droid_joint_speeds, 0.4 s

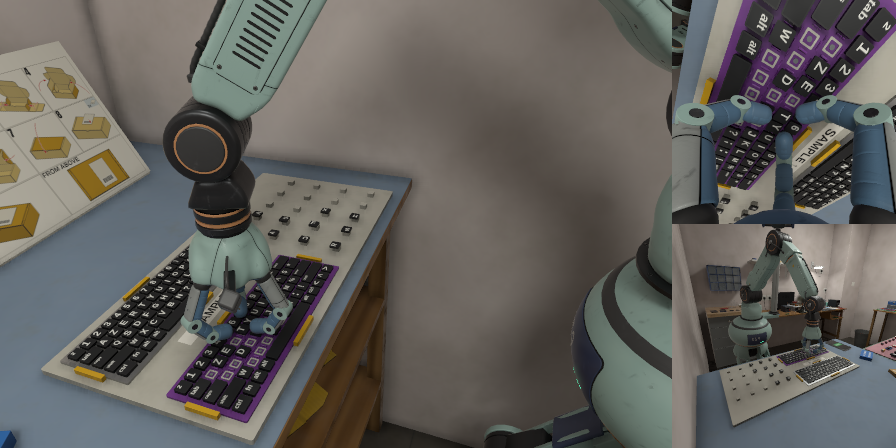R joints -16 34 104 -4 33 18, 453 141 18, 0 0 -100, 100 3 0, 26, tips 0 -21 132, 19 10 133, -18 11 132. Torso joints 249. Base. Camera 180 513 435, 31 -80 -52, -94 -35 -2

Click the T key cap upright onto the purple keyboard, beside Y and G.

[-0.05, 0.03, -0.09, -0.34, 0.32, 0.32, 0.81, 0.000, 0.000, 0.000, 0.000, 0.000, 0.000, 0.000, 0.000, 0.000, 0.000, 0.000, 0.000, 0.000]
